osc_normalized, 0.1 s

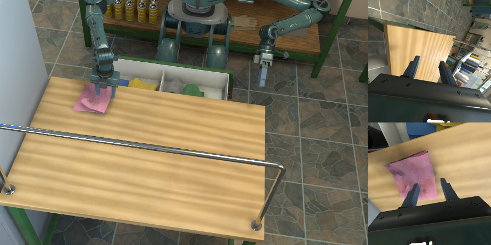R 581 -325 857, 0 -5 -100, 2 100 -5, 54. L 509 300 957, 76 -1 -65, 65 -1 76, 49. Base. Camera 1728 38 2210, -61 -1 -79, -11 99 7

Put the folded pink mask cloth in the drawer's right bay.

[0.002, -0.002, -0.028, -0.009, -0.002, -0.010, 0.02, 0.000, 0.000, 0.000, 0.000, 0.000, 0.000, 0.10, 0.000, 0.000, 0.000]
